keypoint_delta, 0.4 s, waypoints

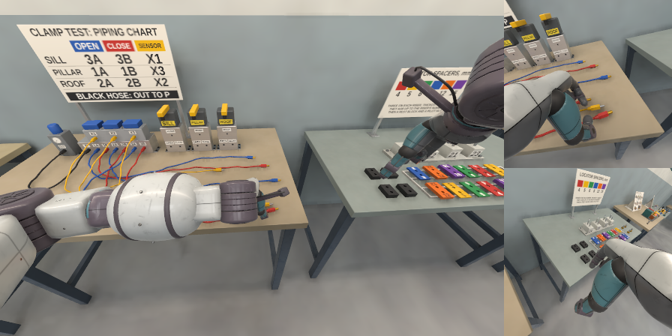R 363 275 340, -18 98 13, 83 7 56, 60, tips 22 3 153, 21 113 154, 9 54 92. L 33 494 382, 33 94 11, 25 2 -97, 13, tips 24 -35 133, 26 -81 135, 9 -54 93. Base. Head -4 40. Camera 532, 0 64 77, 100 0 0

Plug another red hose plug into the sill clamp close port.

R500500500496500497503501502t500500500i500500500m500500500 L550509505499499507501499498t500501500i500500500m500500500 B500500500
